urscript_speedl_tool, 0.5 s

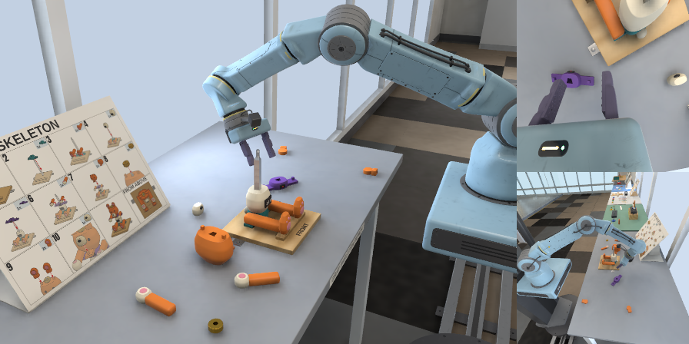R -14 489 1060, 37 85 -38, -73 1 -69, 57. Camera 599, 0 44 90, 100 0 0

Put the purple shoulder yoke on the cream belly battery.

speedl(in_tool([-0.104, -0.131, 0.030, -0.24, 0.01, 0.35]), a=5)
rq_move(54)
